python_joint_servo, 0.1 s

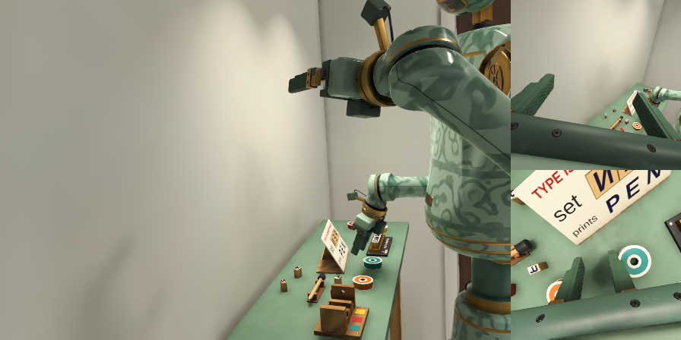R joints -12 19 -28 121 23 -108 97, 300 -218 76, 34 -20 -92, -52 -86 0, 34. L joints -2 55 42 112 -74 89 -82, 362 366 549, 48 -88 -7, -87 -45 -20, 110. Torso joints 485. Base. Camera 371 1058 553, 17 -97 -17, -98 -15 -9
right.servo_j([-0.211, 0.333, -0.481, 2.111, 0.406, -1.878, 1.700])
right.gripper.move(0.034)
left.servo_j([-0.034, 0.953, 0.730, 1.959, -1.300, 1.556, -1.435])
left.gripper.move(0.110)
torso.move(0.485)
base.move(0.000, 0.000, 0.000)

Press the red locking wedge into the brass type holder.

right.servo_j([-0.167, 0.381, -0.565, 2.104, 0.407, -1.809, 1.608])
left.servo_j([-0.034, 0.952, 0.728, 1.958, -1.300, 1.556, -1.436])
